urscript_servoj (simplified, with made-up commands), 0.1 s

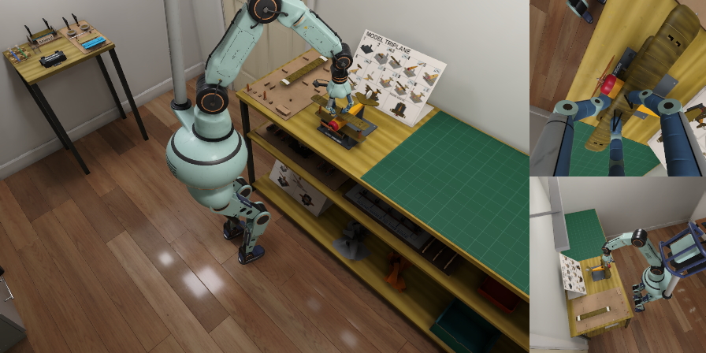R joints 24 21 108 8 42 -42, 427 -184 964, 5 1 -100, 97 22 6, 35, tips 0 -20 145, 25 11 147, -26 11 147. Torso joints 277. Base. Camera -410 -1110 2016, 30 57 -77, 86 -51 -4
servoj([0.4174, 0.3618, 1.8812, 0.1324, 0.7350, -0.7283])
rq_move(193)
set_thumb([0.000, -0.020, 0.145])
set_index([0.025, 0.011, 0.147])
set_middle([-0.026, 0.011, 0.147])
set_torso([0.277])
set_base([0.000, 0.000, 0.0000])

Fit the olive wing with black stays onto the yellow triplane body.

servoj([0.4248, 0.3938, 1.8849, 0.1390, 0.6969, -0.7245])
rq_move(219)
set_index([0.017, 0.010, 0.145])
set_middle([-0.017, 0.010, 0.145])
